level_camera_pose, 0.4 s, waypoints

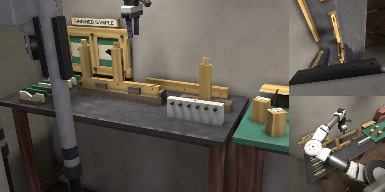R -61 323 1541, 0 100 0, -45 0 -90, 46. Base. Camera 630, -2 37 93, 100 4 0
R485581635500600500455500410046 B500500500

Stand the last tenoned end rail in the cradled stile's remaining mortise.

R523586619500600501455501411046
